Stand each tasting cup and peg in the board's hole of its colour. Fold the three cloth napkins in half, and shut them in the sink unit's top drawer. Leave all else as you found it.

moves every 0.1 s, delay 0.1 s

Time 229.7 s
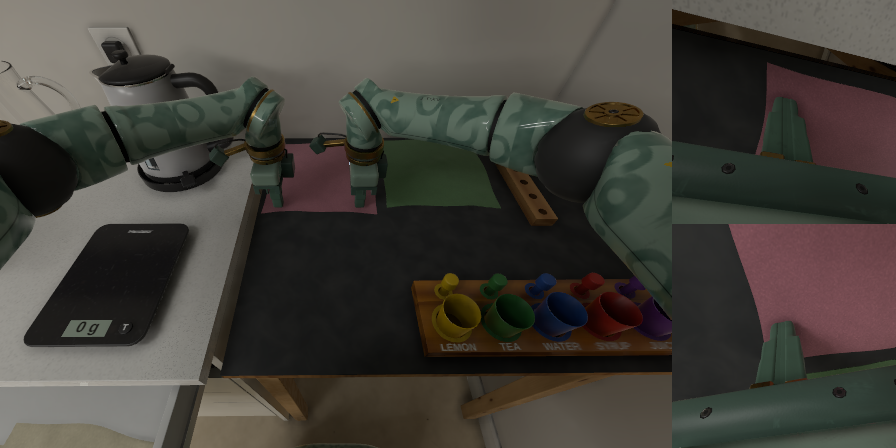C550 R514611357500600500499500600000e563541308 L470611357500600500499500600000e422544304 E500550

R500502499 L500501499
R500502497 L501502497
R500502494 L501502494
R500502489 L501502489
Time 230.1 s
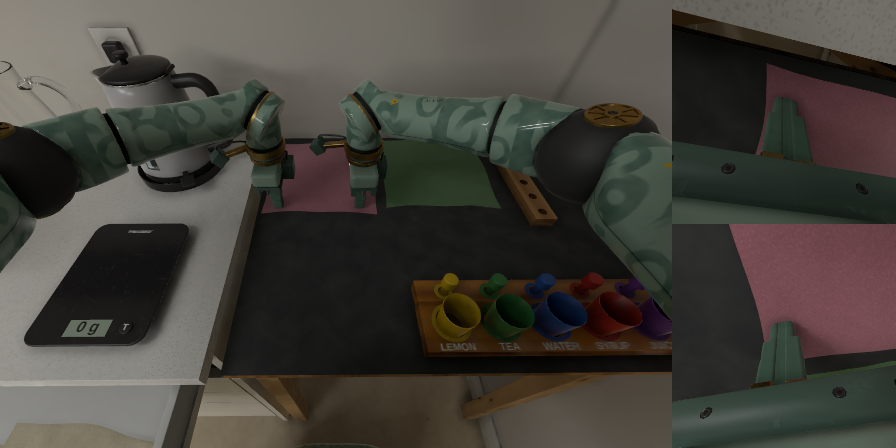C550 R514612357500600501499499600000e564541308 L470612357500600501499499600000e421544304 E500550

R501502485 L501502485
R501502482 L501502482
R501502481 L501502480
R501502480 L501502479
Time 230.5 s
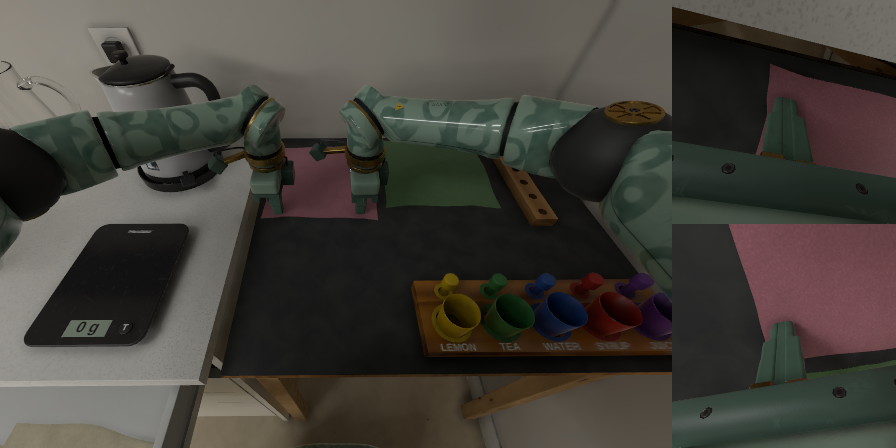C550 R514611352500600501499499600000e568540307 L471612352500600501499499600000e417544303 E500550

R501502479 L500502479
R501502479 L500502480
R501502480 L501502480
R501502480 L501502479
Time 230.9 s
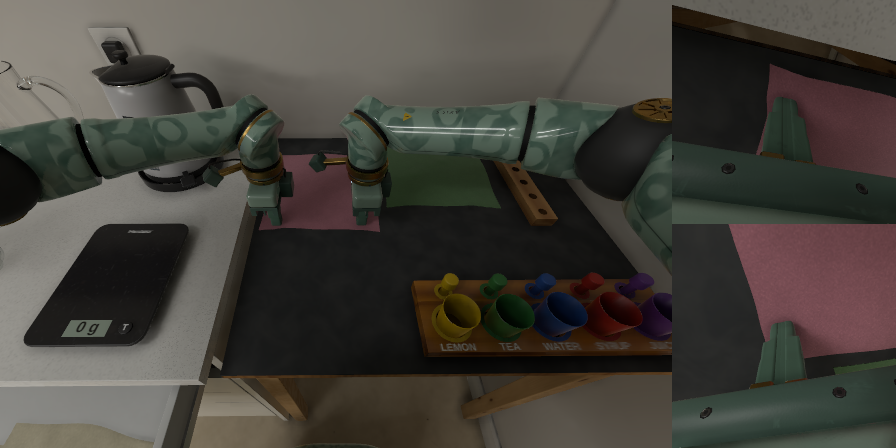C550 R514611344500600501499499600000e574539307 L471612344500600501499499600000e413544301 E500550

R501502479 L501502479
R501502479 L501502479
R501502479 L501502479
R501502480 L501502480
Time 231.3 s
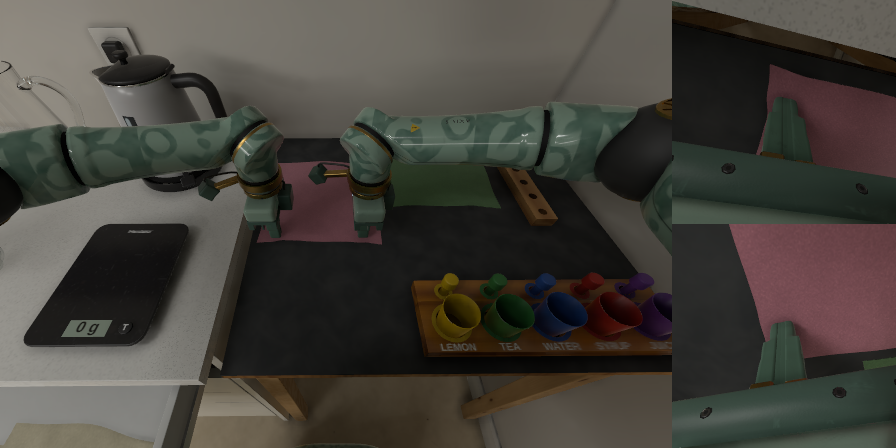C550 R514611336500600501499499600000e578539306 L471611336500600501499499600000e409544300 E500550

R501502480 L500502480
R501502479 L500502479
R501502479 L501502479
R501502479 L501502479
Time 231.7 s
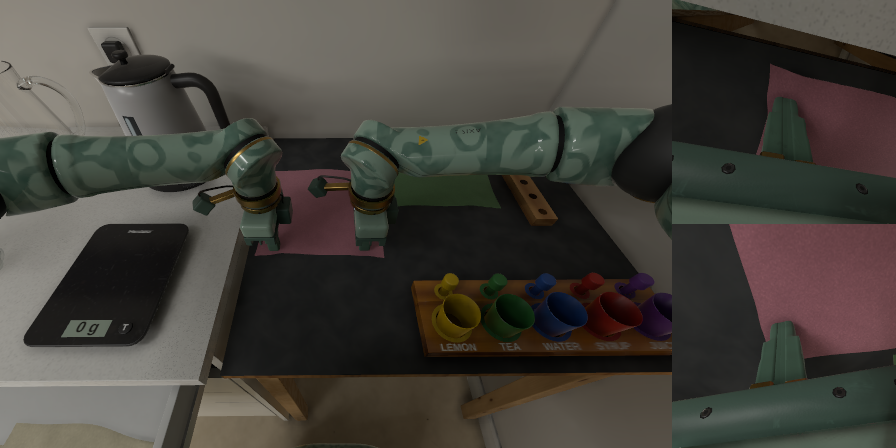C550 R515611327500600501499499600000e581538305 L472611327500600501499499600000e405545298 E500550

R501502479 L501502479
R502502480 L501502479
R502502480 L501502479
R501502479499499500500 L500502480
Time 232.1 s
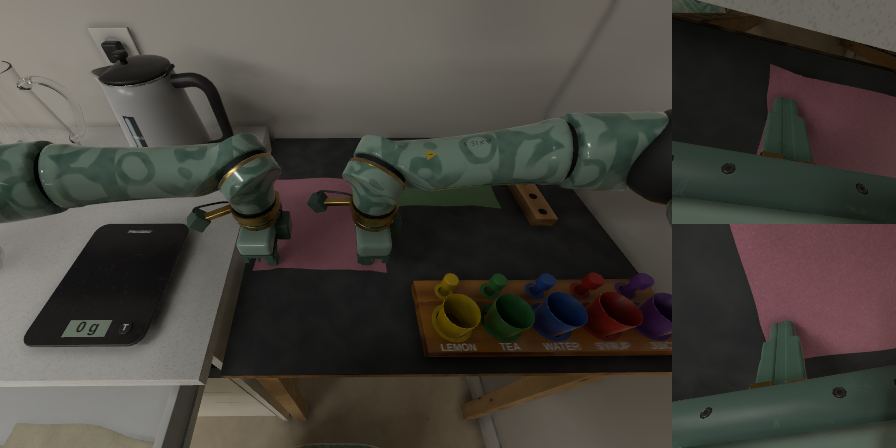C550 R515611319500600501499499600000e584538305 L472611319500600501499499600000e403546297 E500550

R501502479 L500502480
R501502479 L500502479
R502502480 L501502479
R502502481 L501502481
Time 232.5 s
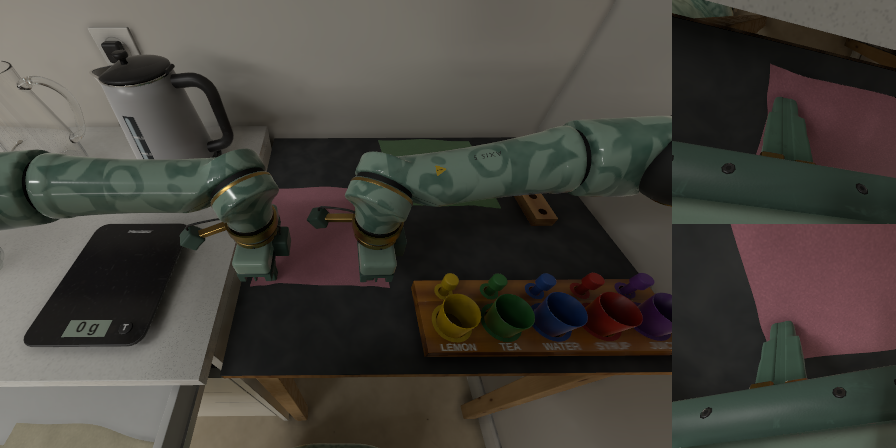C550 R516611312500600501499499600000e585539304 L473611312500600501499499600000e402546296 E500550

R501502483 L500502483
R501502487 L500502487
R501502490499500500500 L500502490
hold
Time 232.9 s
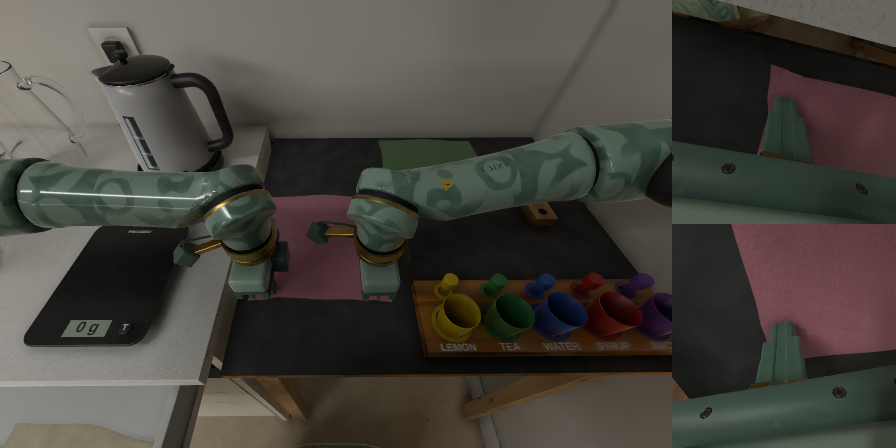C550 R516611306500600501499499600000e586539304 L473611306500600501499499600000e401547295 E500550

hold
hold
R500497498498500500510 L500497498498500500510
R501492499497500499529 L500492499498500500529
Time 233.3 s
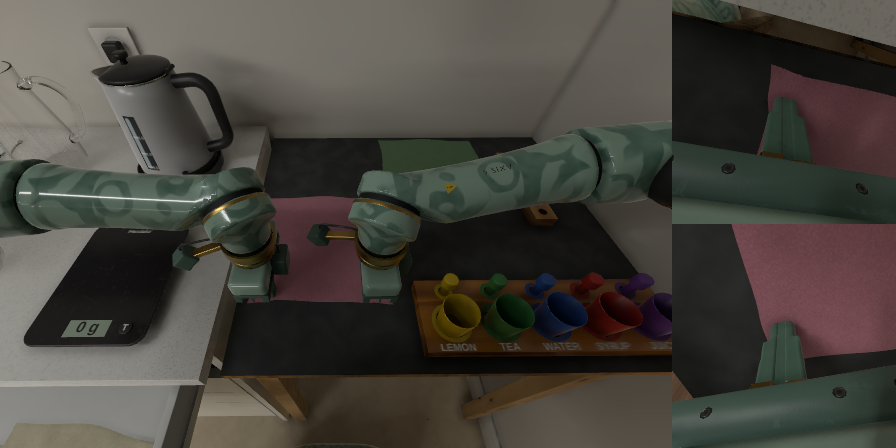C550 R516611305500600501499499600000e586539304 L473611305500600501499499600000e401547295 E500550

R502489508497500499500 L500489508499499500500
R502489516498500500512 L499489516499499501514
R504493522 L499493522499500501500
R505498524500500500511 L500497524500500500512
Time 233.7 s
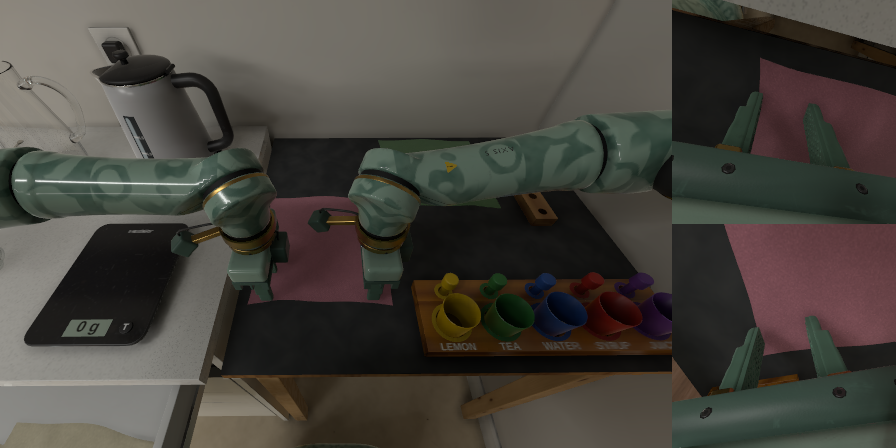C550 R517607309500600497499503600041e586537304 L473607309500600499498501600041e402545296 E500550

R505500525 L500499525
R504499525500500499512 L499499525500500500512
R504499525 L499499525
R504500524500500500506 L500500524500500500505
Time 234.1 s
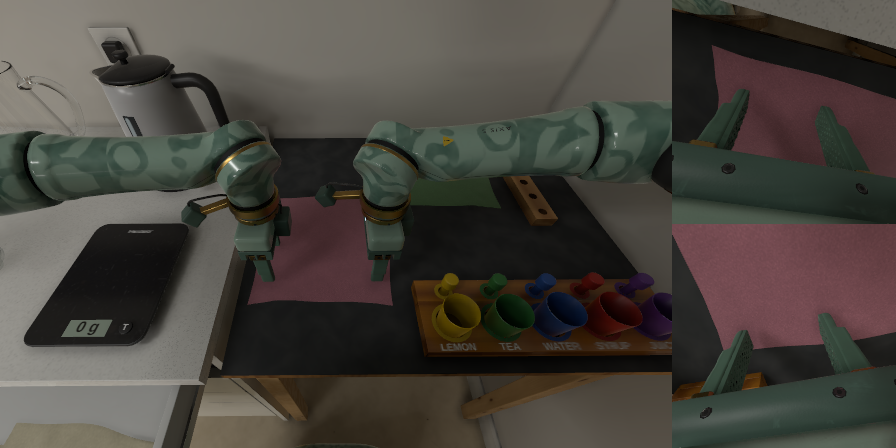C550 R519607320501600496499504600064e586535304 L473607320500600498498502600065e404543298 E500550

R504504522 L500505522
R503509518 L500509518501500500500
R501510512501500500500 L500509511
R500507506 L499507506
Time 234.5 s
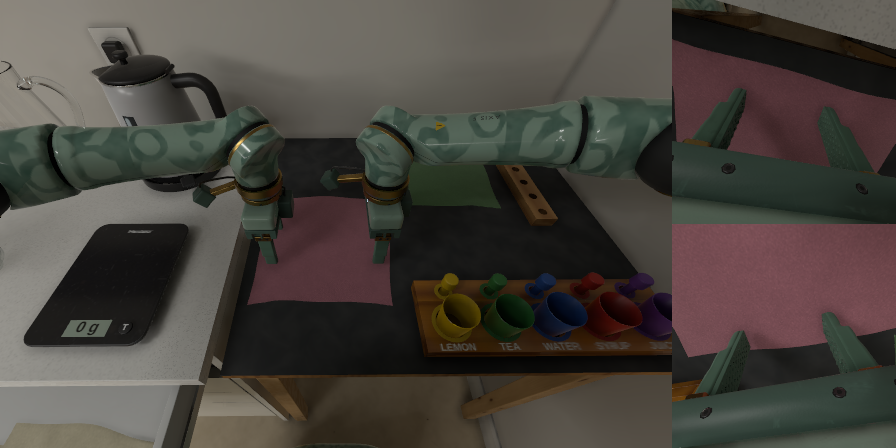C550 R520609330500600495499505600070e584536305 L473609330500600498499502600070e408544299 E500550

R500504501 L499504502
hold
hold
hold
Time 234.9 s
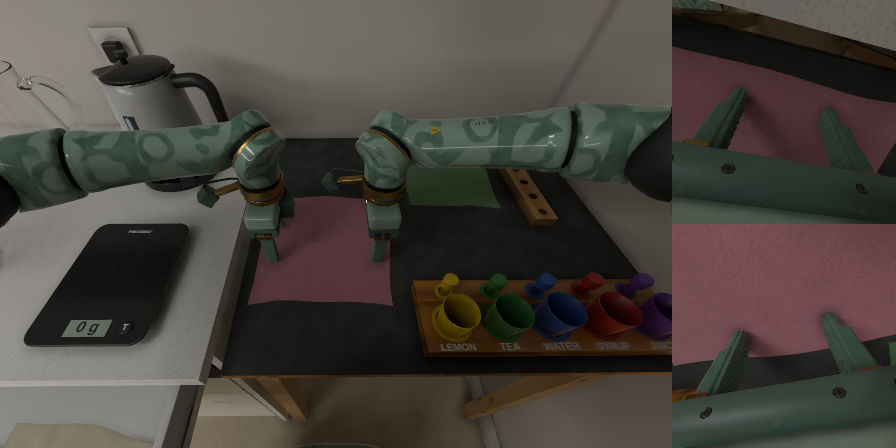C550 R520611331500600496499504600070e583538305 L472611332500600498499502600070e409545300 E500550

L500500499
R500501500 L500502499
R500503500 L500503500
R500504499 L500503500
L500504500
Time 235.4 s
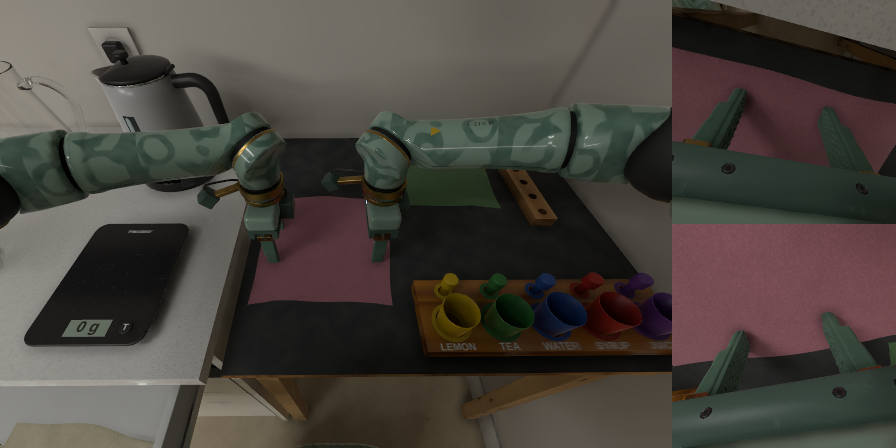C550 R520611332500600497499503600070e583538305 L472611332500600498498502600070e408545300 E500550

hold
hold
L500503500
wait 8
R500503500499500500500
R500503500500500500500 L500503500500500500500
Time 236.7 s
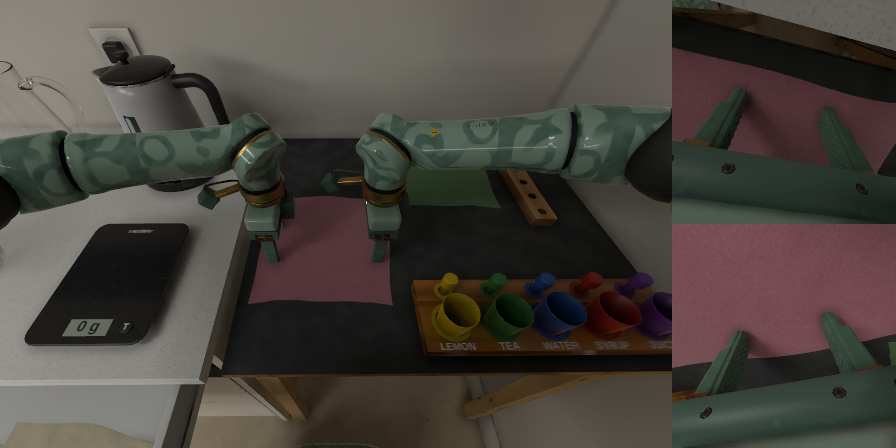C550 R520611332500600498499502600070e583538305 L472612332500600499498501600070e408546300 E500550

hold
hold
hold
R500503500500500500500
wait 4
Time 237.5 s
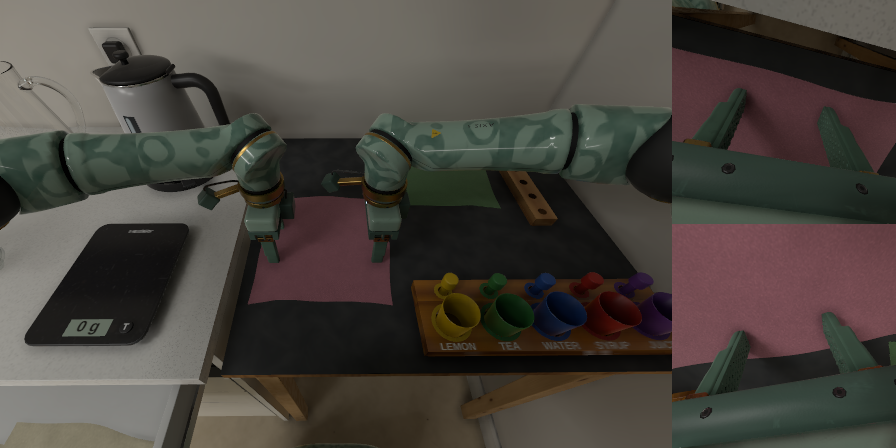C550 R520611332500600498499502600070e583538305 L472612332500600500498500600070e408546300 E500550

R500504500499500500500
hold
hold
R500503500
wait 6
R500504500
hold
hold
hold
R500503500
hold
R500503500500500500500
hold
